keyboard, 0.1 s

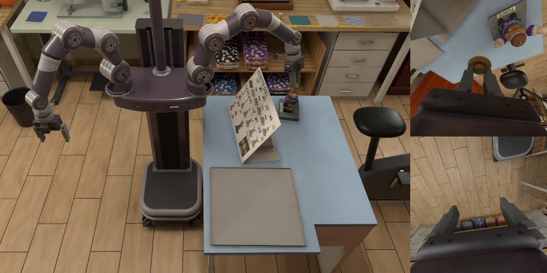R -626 1125 977, 0 100 0, 100 0 1, 94. L 454 1080 1313, 22 94 -24, 69 2 72, 25. Base. Camera 1374, 1 75 66, 100 -1 0

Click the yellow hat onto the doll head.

L> d6 f9 w18 q1 x11
